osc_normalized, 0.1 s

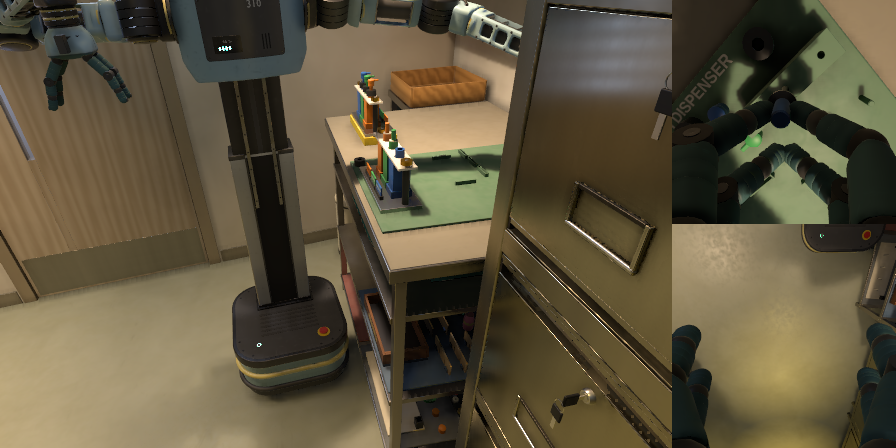R 303 -328 1209, 0 0 -100, 0 100 0, 112, tips 19 -66 131, 19 66 131, -19 66 131, -19 -66 131. L 392 687 991, 8 7 -99, 65 -76 0, 7, tips 19 10 130, 19 -13 131, -19 -5 131, -19 6 131. Base. Camera 1253 -18 1402, -84 16 -52, 22 97 -6

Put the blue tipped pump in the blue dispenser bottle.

[0.000, 0.000, 0.000, 0.000, 0.000, 0.000, -1.00, 0.000, 0.000, 0.000, 0.000, 0.000, 0.000, 0.000, 0.000, 0.000, 0.000, 0.000, 0.000, 0.000, 0.001, 0.017, 0.000, 0.000, 0.000, 0.99, 0.000, 0.000, 0.000, 0.000, 0.000, 0.000, 0.000, -0.001, -0.007, 0.000, 0.000, 0.000, 0.000, 0.000, 0.000]
